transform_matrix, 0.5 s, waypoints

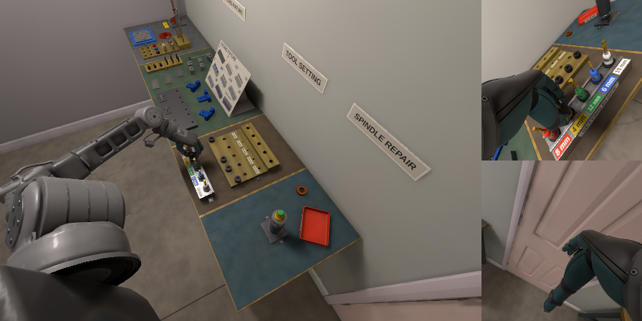R 344 -400 484, 0 0 -100, 100 0 0, 96, tips 15 -12 123, 21 106 124, 4 106 125, -13 107 122. L 246 612 67, 0 0 -100, -92 40 0, 18, tips 15 -30 124, 24 -63 125, 6 -64 124, -10 -42 57. Base. Head 63 56. Camera 192 64 783, 25 50 -83, 89 -45 0
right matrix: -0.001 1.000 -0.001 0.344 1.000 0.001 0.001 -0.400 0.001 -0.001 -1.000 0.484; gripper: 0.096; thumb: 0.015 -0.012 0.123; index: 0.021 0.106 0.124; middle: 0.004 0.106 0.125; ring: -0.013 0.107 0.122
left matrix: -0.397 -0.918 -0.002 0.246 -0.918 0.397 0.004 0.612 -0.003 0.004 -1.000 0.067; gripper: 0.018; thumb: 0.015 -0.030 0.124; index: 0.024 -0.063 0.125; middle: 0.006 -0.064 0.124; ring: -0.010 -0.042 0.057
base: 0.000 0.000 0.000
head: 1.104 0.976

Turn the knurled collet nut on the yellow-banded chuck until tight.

right matrix: -0.001 1.000 -0.001 0.344 1.000 0.001 0.001 -0.400 0.001 -0.001 -1.000 0.485
left matrix: -0.845 -0.535 0.004 0.247 -0.535 0.845 0.002 0.612 -0.005 -0.001 -1.000 0.067; gripper: 0.023; thumb: 0.015 -0.026 0.124; index: 0.024 -0.066 0.125; middle: 0.006 -0.067 0.125; ring: -0.010 -0.041 0.057
